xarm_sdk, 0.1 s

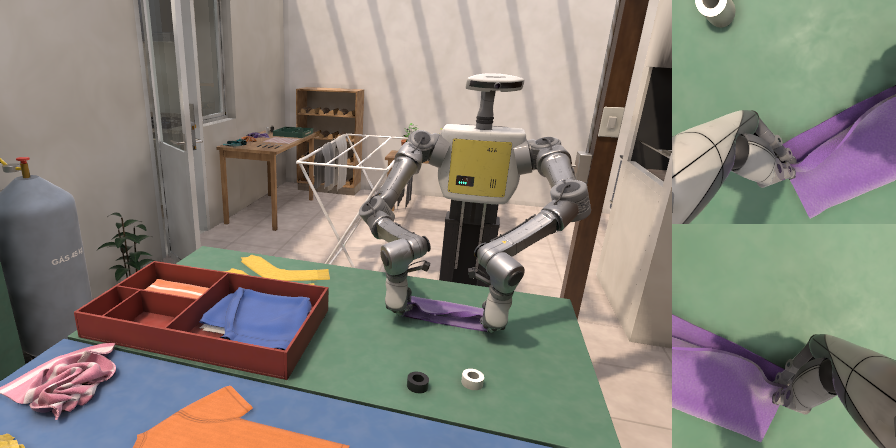R 637 -167 837, -79 15 -60, 59 -11 -80, 0, tips 17 40 135, 26 53 136, 9 55 137, -11 51 132. L 639 76 836, -80 -9 -60, -60 -7 80, 0, tips 17 -42 136, 26 -55 136, 6 -54 136, -12 -51 132. Base. Camera 1990 -1 1595, -90 -27 -34, -30 95 2
right.set_servo_cartesian([636.6, -166.9, 836.6, -126.8, -0.2, 79.5])
right.set_gripper_position(0)
right.move_thumb(16.7, 40.0, 135.3)
right.move_index(26.4, 53.4, 135.5)
right.move_middle(9.3, 54.9, 136.9)
right.move_ring(-10.9, 51.5, 131.7)
left.set_servo_cartesian([639.0, 76.5, 835.9, 126.8, 0.0, -83.4])
left.set_gripper_position(0)
left.move_thumb(16.9, -41.7, 135.5)
left.move_index(25.9, -55.4, 136.1)
left.move_middle(6.3, -54.3, 135.6)
left.move_ring(-11.6, -51.0, 131.6)
base.move(0.0, 0.0, 0.0)

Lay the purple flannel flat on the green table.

right.set_servo_cartesian([637.6, -166.1, 835.5, -126.3, 0.0, 74.6])
right.move_thumb(21.7, 78.3, 117.2)
right.move_index(19.3, 33.3, 126.1)
right.move_middle(5.6, 42.0, 129.9)
left.set_servo_cartesian([640.5, 75.9, 834.6, 126.2, 0.0, -78.3])
left.move_thumb(22.0, -80.2, 116.5)
left.move_index(19.7, -33.8, 126.2)
left.move_middle(5.5, -44.0, 130.2)
left.move_ring(-11.6, -51.8, 131.6)
base.move(0.2, 0.0, 0.0)
